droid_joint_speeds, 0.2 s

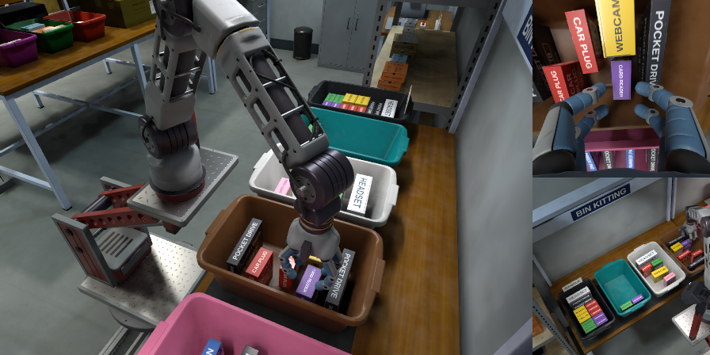R joints 24 26 104 1 51 -22, 756 -215 150, 0 1 -100, 100 -4 0, 40, tips 18 -28 147, 18 28 146, -18 28 146, -18 -28 146. Torso joints 448. Base. Camera 836 -613 731, -31 70 -64, 92 40 0

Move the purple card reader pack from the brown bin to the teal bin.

[0.00, 0.02, 0.00, 0.00, -0.02, 0.00, 0.69, 0.000, 0.000, 0.000, 0.000, 0.000, 0.000, 0.000, 0.000, 0.000, 0.000, 0.000, 0.000, 0.000, 0.000, 0.000, 0.00]
